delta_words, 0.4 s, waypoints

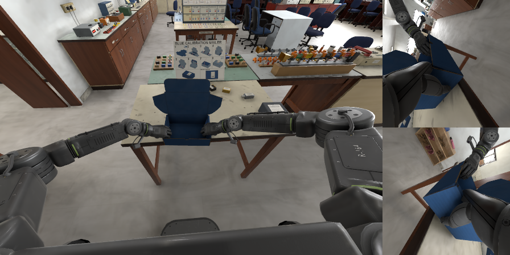R 98 573 429, -4 92 38, -100 -4 -1, 15, tips 10 32 104, 17 59 105, 4 60 104, -10 57 102, -23 58 91. L -150 569 411, 3 92 40, -100 6 -5, 6, tips 11 -41 103, 18 -60 104, 3 -60 105, -11 -61 102, -23 -70 92. Base. Head -4 50. Camera 593, 0 76 65, 100 0 0

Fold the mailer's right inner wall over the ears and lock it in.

R right 1 up 5 away 2 ccw 1 close 15t504511497i500500500m500500500r500499500l500500500 L left 1 down 6 away 3 tipnear 1 close 6t504492498m501505498r500502499l500499500 B501500500
